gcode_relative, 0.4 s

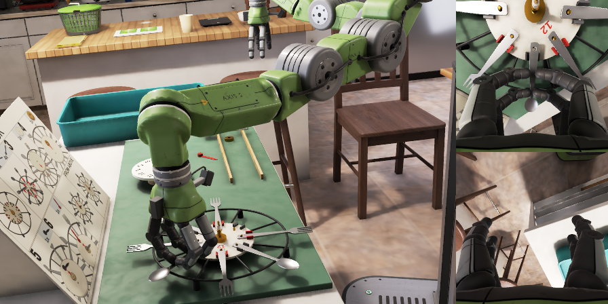R 516 -465 985, 0 0 -100, 0 100 0, 126, tips 18 -74 147, 18 74 147, -18 74 147, -18 -74 147. L 461 650 860, 0 0 -100, -90 45 0, 6, tips 18 12 131, 18 -10 131, -18 -8 131, -18 9 131. Base. Camera 171 1389 1362, 24 -90 -37, -97 -23 -8

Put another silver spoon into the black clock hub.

T2 G91 G1 X-0.3 Y-2.1 Z0.7 A0.0 B0.0 C0.0 S0.0
